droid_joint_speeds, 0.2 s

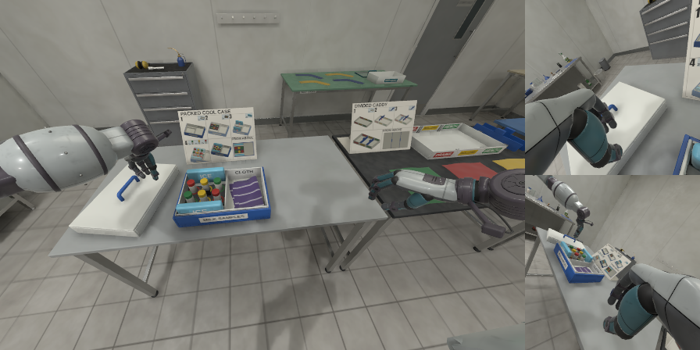R joints 71 110 -79 129 -40 16 117, 456 -424 243, 27 21 -94, 74 58 35, 26, tips 21 35 154, 30 81 154, 6 81 154. L joints 97 55 -92 98 47 -90 105, 755 399 169, 0 0 -100, -52 -85 0, 34, tips 21 -31 153, 30 -85 155, 6 -85 154. Torso joints 525. Base. Head -7 44. Camera 162 -10 684, 71 -9 -69, -12 -99 0

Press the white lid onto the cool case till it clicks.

[-0.01, 0.00, 0.01, 0.00, 0.00, 0.00, 0.01, 0.78, 0.000, 0.000, 0.000, 0.000, 0.000, 0.000, 0.000, 0.000, 0.000, 0.00, 0.01, 0.05, -0.45, 0.11, -0.12, 0.17, 0.71, 0.000, 0.000, 0.000, 0.000, 0.000, 0.000, 0.000, 0.000, 0.000, -0.001, 0.000, 0.000, 0.00, 0.00, 0.00]
